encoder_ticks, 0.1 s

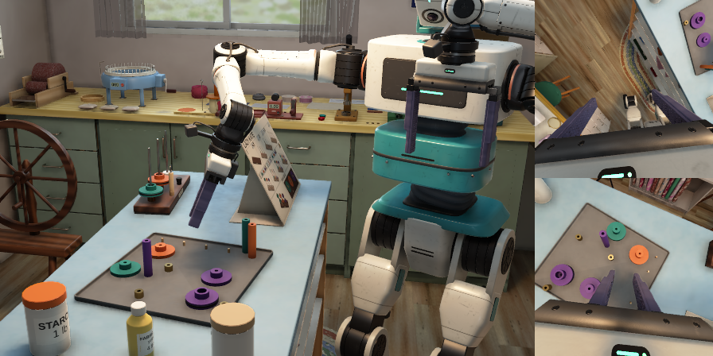R joints 97 59 -111 105 -113 78 101, 503 -378 870, 24 -29 -93, -76 -65 1, 43. L joints 122 39 -96 102 -62 98 -116, 410 161 1101, 0 0 -100, 0 -100 0, 128. Torso joints 348. Base. Camera 1489 536 1419, -77 -55 -32, -59 81 1
3154,2717,786,3248,765,2941,3193,43,3440,2489,953,3213,1338,3168,732,128,348,0,0,2048

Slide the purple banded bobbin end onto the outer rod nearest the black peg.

3142,2619,782,3167,784,2912,3190,43,3443,2488,955,3208,1342,3172,731,128,345,0,0,2048
